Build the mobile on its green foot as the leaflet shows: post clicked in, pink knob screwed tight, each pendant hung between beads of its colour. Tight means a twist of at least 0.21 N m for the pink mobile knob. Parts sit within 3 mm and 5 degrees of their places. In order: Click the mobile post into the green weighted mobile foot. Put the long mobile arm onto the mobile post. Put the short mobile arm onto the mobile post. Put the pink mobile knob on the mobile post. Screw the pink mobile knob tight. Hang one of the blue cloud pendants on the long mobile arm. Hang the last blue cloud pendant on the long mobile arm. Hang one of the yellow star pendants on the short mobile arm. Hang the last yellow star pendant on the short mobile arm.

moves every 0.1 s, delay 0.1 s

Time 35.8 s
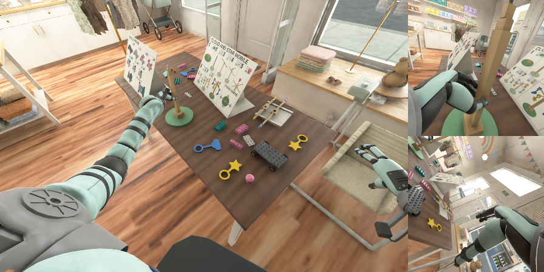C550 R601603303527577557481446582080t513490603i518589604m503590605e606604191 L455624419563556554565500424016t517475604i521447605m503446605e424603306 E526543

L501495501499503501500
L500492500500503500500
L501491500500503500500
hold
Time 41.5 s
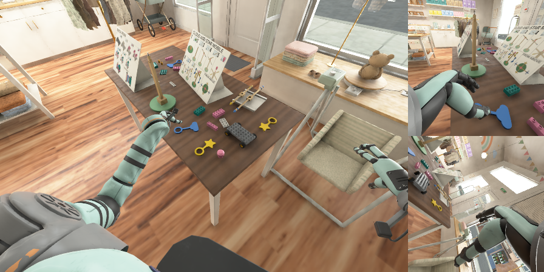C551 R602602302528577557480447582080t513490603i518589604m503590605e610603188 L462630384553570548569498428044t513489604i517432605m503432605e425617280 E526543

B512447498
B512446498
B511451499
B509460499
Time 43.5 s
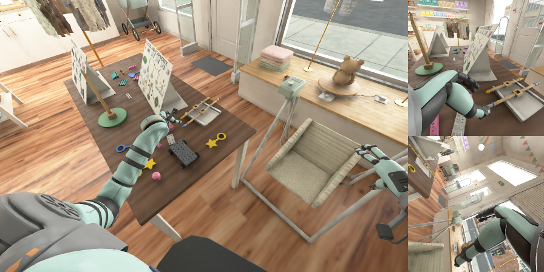C550 R601601303528577558480445581080t513490603i518589604m503590605e609604194 L461628385553569549569499428044t513489604i517432605m503432605e424618286 E526543

B548495499
B552494498
B550495498
B542496499
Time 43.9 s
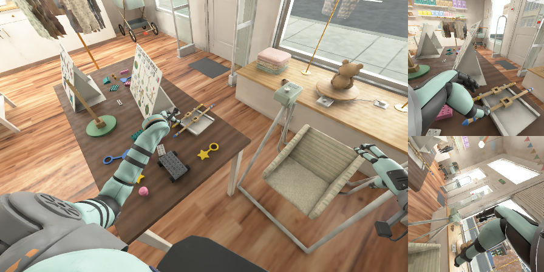C551 R601603302527578557481447582080t513490603i518589604m503590605e607603191 L461629384552570548569499428044t513489604i517432605m503432605e422617282 E526543

B529497499
B513499500
hold
hold
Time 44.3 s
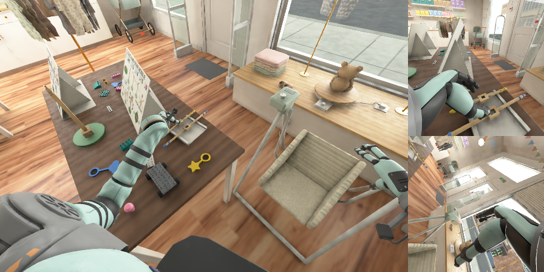C551 R600603301527577557481446582080t513490603i518589604m503590605e605603187 L460629383552570549569499428044t513489604i517432605m503432605e420617279 E526543

hold
hold
hold
hold
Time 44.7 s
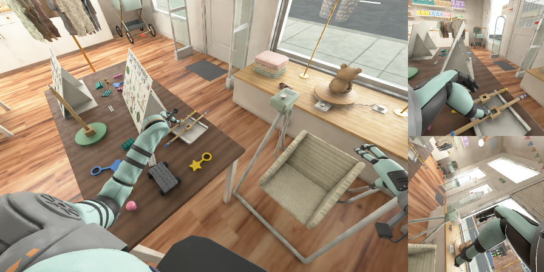C550 R601603303527577557481446582080t513490603i518589604m503590605e606603190 L461629384552570549569499428044t513489604i517432605m503432605e421617282 E526543

hold
hold
hold
hold
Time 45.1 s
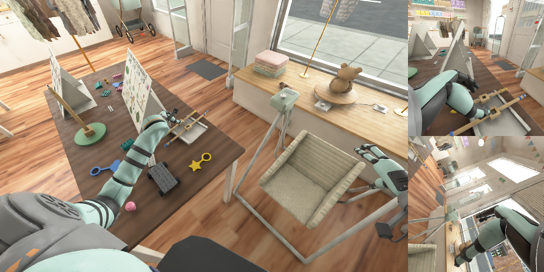C550 R601602302527577557481446582080t513490603i518589604m503590605e607603190 L461629384552570549569499428044t513489604i517432605m503432605e421617281 E526543

Lt500501500i500498500m500502499
Lt500507501i499492501m500514492
Lt500515500i497484500m501525479
Lt500518499i496483498m501526466
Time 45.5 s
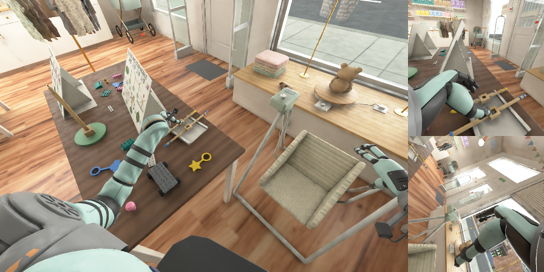C550 R601603302527577557481446582080t513490603i518589604m503590605e606603190 L461629384552570549569499428047t513494605i517426606m504442600e421617281 E526543

Lt500514498i498488498m500516469
Li498494498m500506480
Lm501502494
Li499499500m501500496
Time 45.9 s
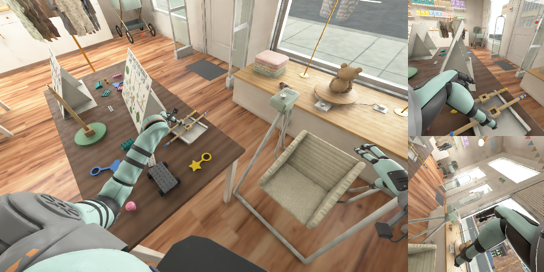C550 R601603303527577557481446582080t513490603i518589604m503590605e606603190 L461629384552570549569499428060t512510603i514412604m504463565e421617281 E526543

hold
L501499500t500493501i499508501
L506505506498498502500t500488501i499514501
L512513513496496505500t500485501i500515501
L518521519494495507500t500488500i500513500
